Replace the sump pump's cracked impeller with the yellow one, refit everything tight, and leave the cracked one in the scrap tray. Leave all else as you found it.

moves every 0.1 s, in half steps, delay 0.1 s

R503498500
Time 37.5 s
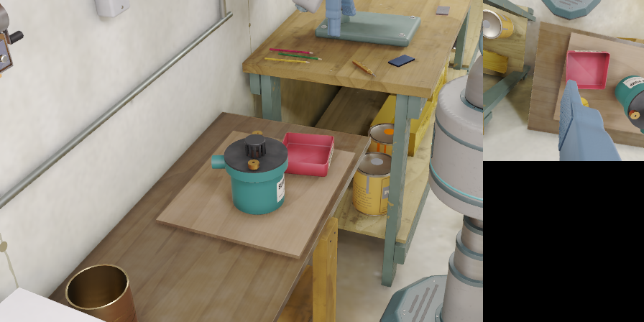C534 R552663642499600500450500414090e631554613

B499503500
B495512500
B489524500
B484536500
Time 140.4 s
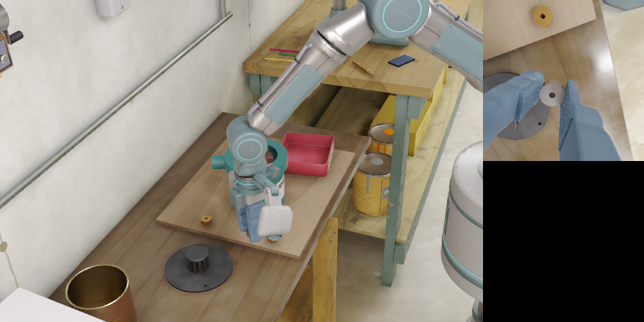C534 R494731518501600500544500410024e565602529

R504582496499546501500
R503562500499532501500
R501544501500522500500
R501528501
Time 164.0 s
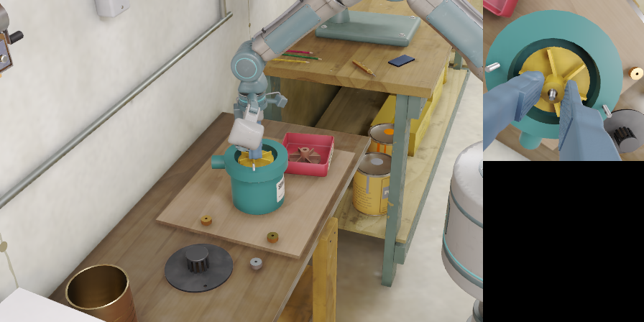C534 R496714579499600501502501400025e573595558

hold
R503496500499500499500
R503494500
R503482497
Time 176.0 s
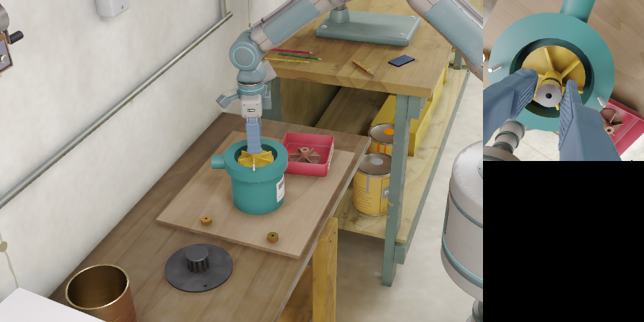C534 R496710586500600500503500600030e574595562

R491496498500412500500
R488498495499392501500
R488496492499382501500
R491496489499380501500
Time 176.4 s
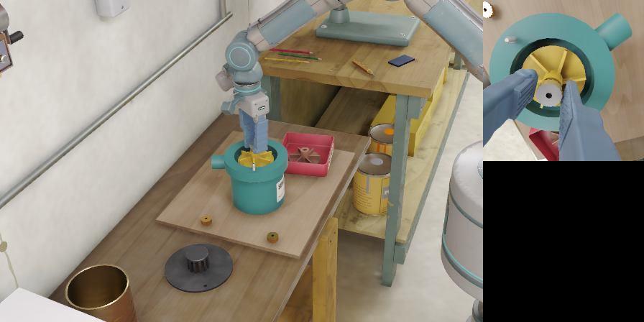C534 R494710585500600500441500581030e573596561

R495496485500380500500
R498498485500382500500
R501498484497382500500
R505498486497380500500
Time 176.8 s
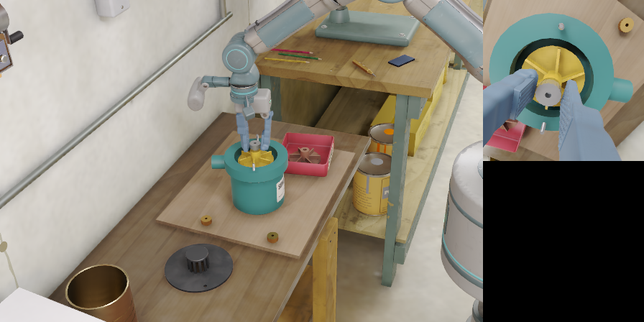C534 R492710582500600501400500508030e572596560

R509496487499380501500
R511496488499382501500
R512496489497382500500
R514498491499380499500
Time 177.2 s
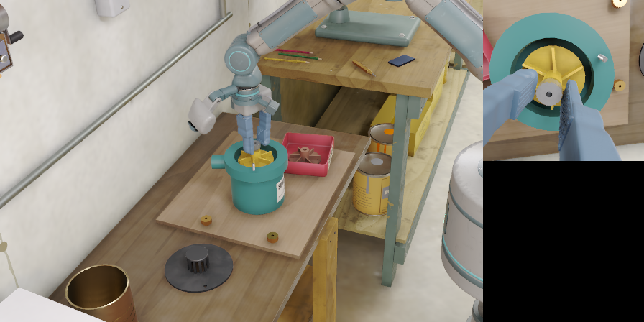C534 R493710579500600500429500430030e572595558

R517496493500380500500
R520496496500382500500
R518496500499382499500
R517498505499380499500
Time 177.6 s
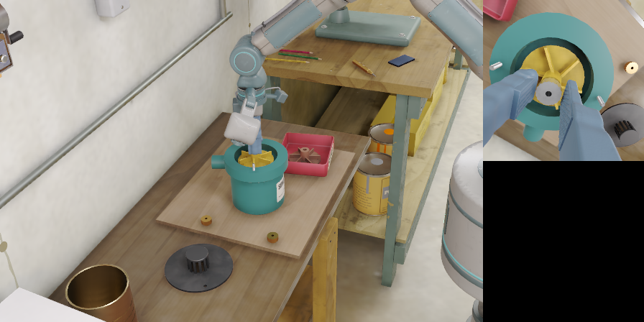C534 R497710578500600501518501402030e575593558

R516496509499380499500
R516496509499382499500
R513496512499382499500
R509498514500384500500
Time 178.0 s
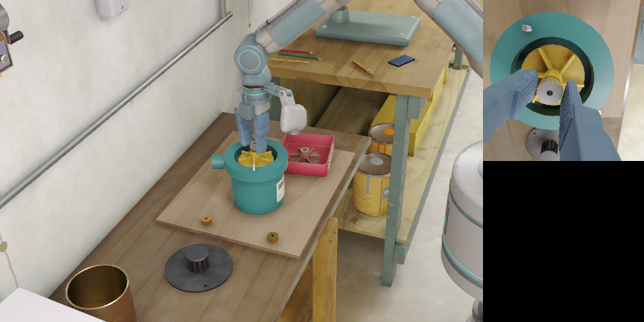C534 R499709580500600500586500449030e576592559

R505498512500400500500
R502498510500422500470
R500498506500456500500
R499496501500484500500
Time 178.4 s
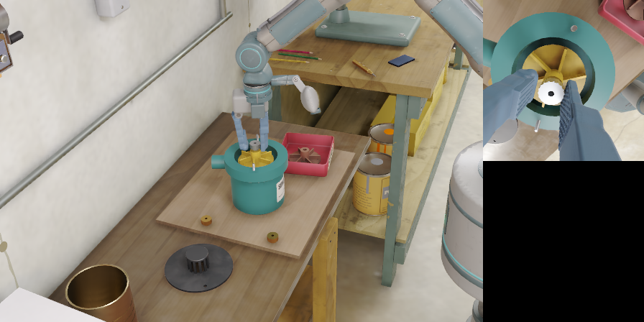C534 R500709582500600500600500502030e576592559

R500496500
R501496499500506500500
R503496497500530500500
R503496494501558501500
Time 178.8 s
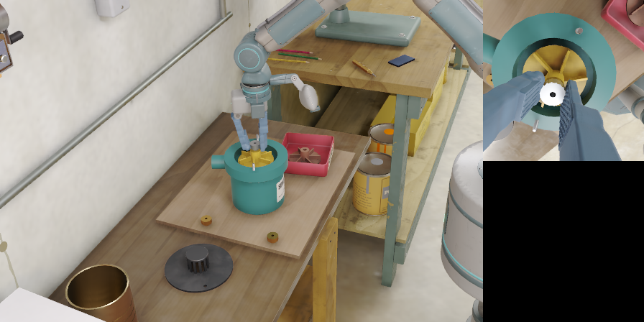C534 R499710582501600500600499501023e576592560

R500498492501588501500
R498498490501608501500
R495498490501616501500
R494498492501618501500
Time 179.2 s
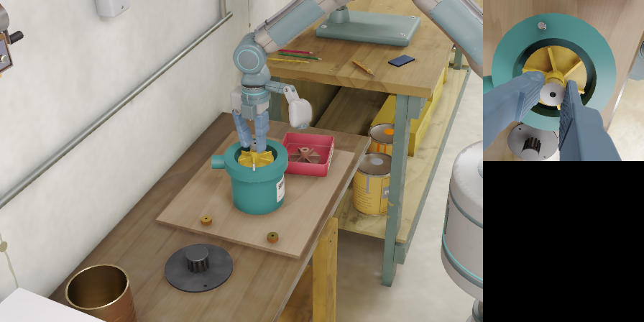C534 R499710580501600500580500440023e575592559

R493498493501620501500
R491498495501620501500
R490498499501618501500
R492498500501618501500
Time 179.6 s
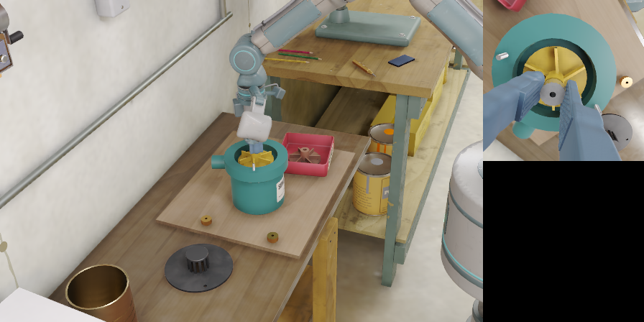C534 R496710579500600499496499400023e574594558

R492498503503620500500
R492498506503620500500
R493498507503620500500
R495498509504618498500
